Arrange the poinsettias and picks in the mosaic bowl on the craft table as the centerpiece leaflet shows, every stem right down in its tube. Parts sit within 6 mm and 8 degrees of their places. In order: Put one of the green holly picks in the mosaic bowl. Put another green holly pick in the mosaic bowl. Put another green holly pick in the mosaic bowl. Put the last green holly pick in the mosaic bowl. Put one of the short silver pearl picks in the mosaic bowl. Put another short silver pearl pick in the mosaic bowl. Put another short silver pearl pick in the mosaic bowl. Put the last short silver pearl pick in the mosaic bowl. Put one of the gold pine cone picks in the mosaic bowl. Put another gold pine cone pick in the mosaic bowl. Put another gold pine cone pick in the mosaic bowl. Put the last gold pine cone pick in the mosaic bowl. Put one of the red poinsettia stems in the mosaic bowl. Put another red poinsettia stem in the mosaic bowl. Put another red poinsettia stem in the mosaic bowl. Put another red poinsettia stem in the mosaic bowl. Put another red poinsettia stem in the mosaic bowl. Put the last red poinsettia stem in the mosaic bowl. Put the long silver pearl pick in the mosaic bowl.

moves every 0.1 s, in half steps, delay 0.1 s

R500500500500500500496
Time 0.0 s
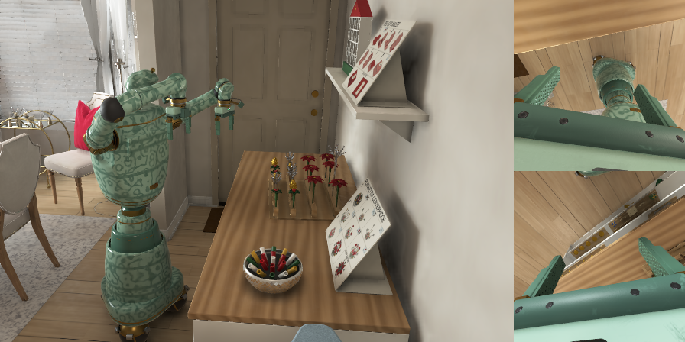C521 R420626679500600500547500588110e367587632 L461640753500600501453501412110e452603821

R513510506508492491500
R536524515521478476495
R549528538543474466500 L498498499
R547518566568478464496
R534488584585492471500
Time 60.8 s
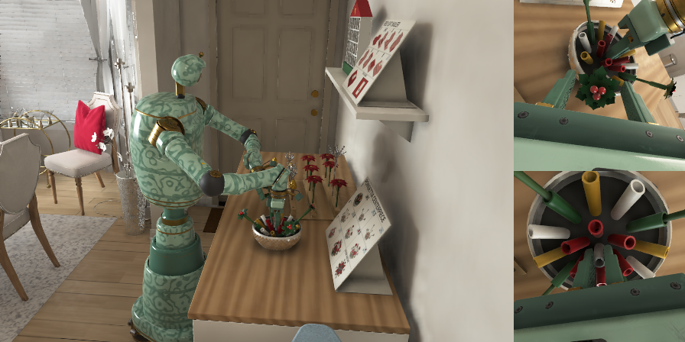C521 R523703624499600498488498401015e464640585 L516687656534555424432459439067e491651769

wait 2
L497496505
L494480520
L489460536
L483442554507500500500
R499488502500498500500 L480434564520502502500
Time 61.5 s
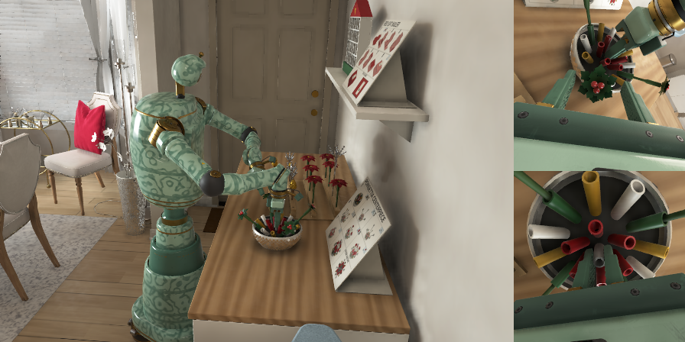C521 R523703624499600498488498401015e464640585 L515680663534557425432460439067e492646776

R497482501500490500500 L481444560541502504500
R496478502500478500500 L485460553559504506500e546368476
R497478501500460500500 L488470553568508510500
R500482500499444497500 L497472561570510512500
R499486502499434497500 L507472575570516514500
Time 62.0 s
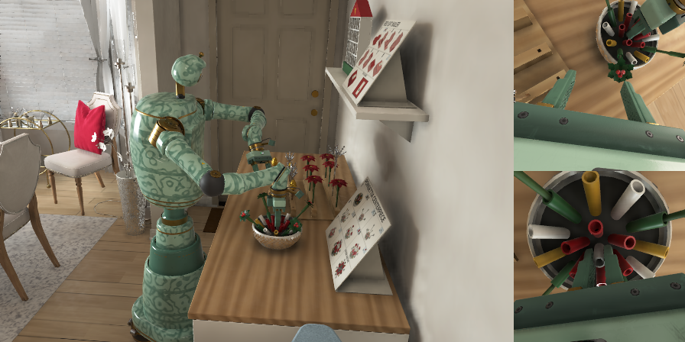C521 R523701624499600498517498401015e463640585 L512670678527587459430489430067e500616772

R498486503500428500500 L518474587567522519503
R496486502499430502500 L534478596556526524500
R499486502500438500500 L547484601543530525500
R499490502500454500500 L546492588527526524500
R499496502500470500500 L535498565515518517500
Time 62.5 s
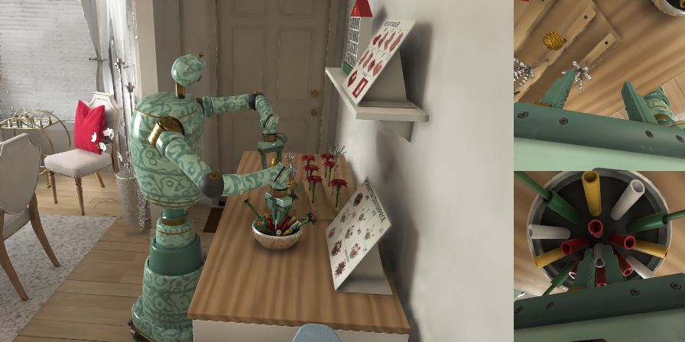C521 R524701625499600499569500428015e463642586 L522666701504600497415502447070e500603771

R497502501498484499500 L519500535506510509500
R497506501 L505498513
R496504499500500500500
hold
hold
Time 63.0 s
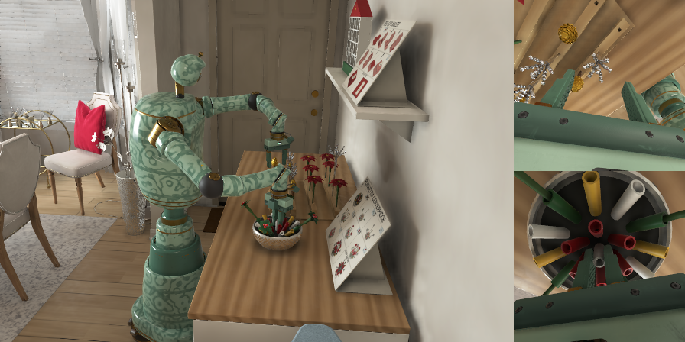C521 R524703625499600498574500433015e463643586 L524666705500600500413500451070e500604773

hold
L499518502502500501500
L499540504
L499558504
L499562504
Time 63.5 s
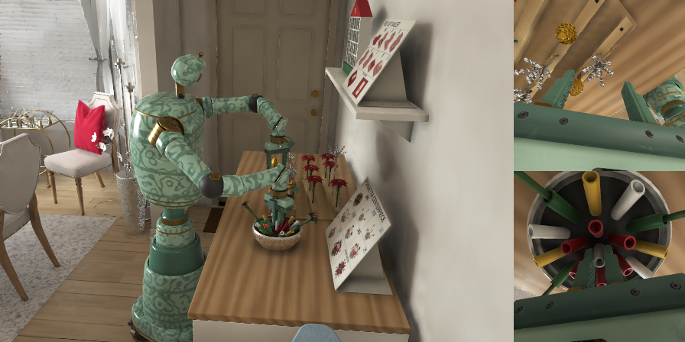C521 R524703625499600498574500433015e463643586 L524673706499600500413500451070e500608772

L499556502
L497544501
L497524501
hold
L500498500
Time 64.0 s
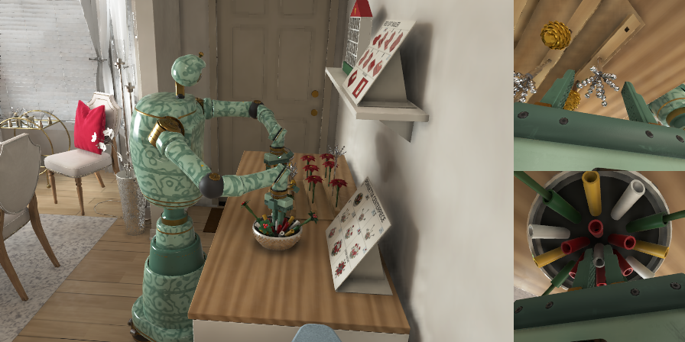C521 R524703625499600498574500433015e463643586 L524683706499600500413500451070e500614772

L500498500501500498481
hold
L498498499500500500500
hold
L498498499500500500496
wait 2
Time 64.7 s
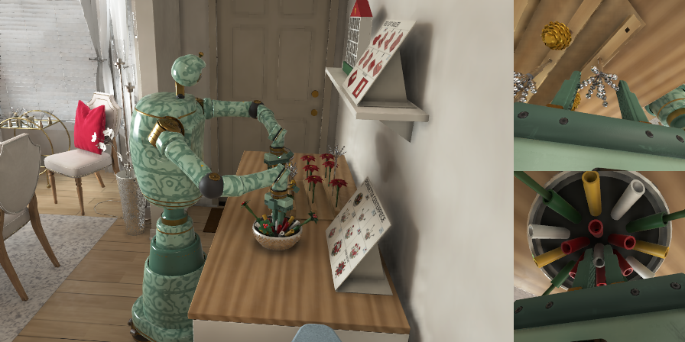C521 R524703625499600499574500433015e463643586 L524683706500600501413500451054e500614772

L500478500
L500458500502500501500
L500448500
L499444497
L498436499
